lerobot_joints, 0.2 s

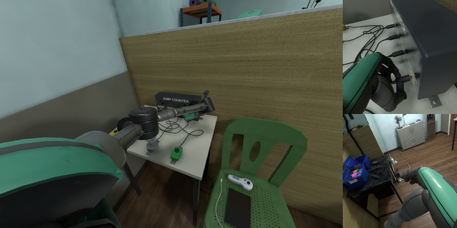R joints 66 112 -20 130 61 -100 137, 382 -500 454, 78 -23 -59, -25 -97 4, 96, tips 15 -12 123, 21 106 124, 4 106 125, -13 107 122, -28 104 102. L joints 79 34 -79 53 33 -89 144, 668 421 35, 43 17 -89, 37 -93 1, 1, tips 17 -36 106, 18 -58 108, 6 -45 63, -10 -42 56, -22 -41 51. Torso joints 228. Base. Head 42 27. Camera 132 61 499, 59 60 -54, 66 -74 -10
{"right_j1.pos": 65.9, "right_j2.pos": 111.6, "right_j3.pos": -19.6, "right_j4.pos": 130.4, "right_j5.pos": 61.3, "right_j6.pos": -100.1, "right_j7.pos": 136.6, "right_grip.pos": 100, "right_thumb_x.pos": 14.9, "right_thumb_y.pos": -12.0, "right_thumb_z.pos": 123.1, "right_index_x.pos": 21.1, "right_index_y.pos": 105.7, "right_index_z.pos": 124.2, "right_middle_x.pos": 3.9, "right_middle_y.pos": 106.3, "right_middle_z.pos": 125.3, "right_ring_x.pos": -12.6, "right_ring_y.pos": 106.7, "right_ring_z.pos": 121.6, "right_little_x.pos": -28.1, "right_little_y.pos": 104.4, "right_little_z.pos": 102.2, "left_j1.pos": 78.7, "left_j2.pos": 34.4, "left_j3.pos": -79.0, "left_j4.pos": 53.3, "left_j5.pos": 33.2, "left_j6.pos": -88.9, "left_j7.pos": 143.9, "left_grip.pos": 1, "left_thumb_x.pos": 17.1, "left_thumb_y.pos": -35.8, "left_thumb_z.pos": 105.8, "left_index_x.pos": 18.4, "left_index_y.pos": -58.2, "left_index_z.pos": 107.9, "left_middle_x.pos": 6.4, "left_middle_y.pos": -44.6, "left_middle_z.pos": 63.2, "left_ring_x.pos": -9.9, "left_ring_y.pos": -42.5, "left_ring_z.pos": 55.9, "left_little_x.pos": -21.7, "left_little_y.pos": -41.5, "left_little_z.pos": 51.0, "t1.pos": 227.9, "forward.pos": 0.0, "left.pos": 0.0, "turn_left.pos": 0.0, "pan.pos": 42.1, "tilt.pos": 27.0}

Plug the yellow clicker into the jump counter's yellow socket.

{"right_j1.pos": 65.5, "right_j2.pos": 111.4, "right_j3.pos": -19.3, "right_j4.pos": 130.3, "right_j5.pos": 61.1, "right_j6.pos": -100.3, "right_j7.pos": 136.6, "right_grip.pos": 100, "right_thumb_x.pos": 14.9, "right_thumb_y.pos": -12.0, "right_thumb_z.pos": 123.1, "right_index_x.pos": 21.1, "right_index_y.pos": 105.6, "right_index_z.pos": 124.3, "right_middle_x.pos": 3.9, "right_middle_y.pos": 106.3, "right_middle_z.pos": 125.3, "right_ring_x.pos": -12.6, "right_ring_y.pos": 106.7, "right_ring_z.pos": 121.6, "right_little_x.pos": -28.2, "right_little_y.pos": 104.3, "right_little_z.pos": 102.2, "left_j1.pos": 79.1, "left_j2.pos": 32.8, "left_j3.pos": -78.9, "left_j4.pos": 50.2, "left_j5.pos": 33.0, "left_j6.pos": -87.8, "left_j7.pos": 143.0, "left_grip.pos": 0, "left_thumb_x.pos": 20.7, "left_thumb_y.pos": -58.2, "left_thumb_z.pos": 90.6, "left_index_x.pos": 23.4, "left_index_y.pos": -36.1, "left_index_z.pos": 91.4, "left_middle_x.pos": 6.4, "left_middle_y.pos": -44.4, "left_middle_z.pos": 63.8, "left_ring_x.pos": -10.4, "left_ring_y.pos": -42.0, "left_ring_z.pos": 56.4, "left_little_x.pos": -21.3, "left_little_y.pos": -41.5, "left_little_z.pos": 51.0, "t1.pos": 228.0, "forward.pos": -0.1, "left.pos": 0.0, "turn_left.pos": 0.0, "pan.pos": 42.1, "tilt.pos": 27.0}
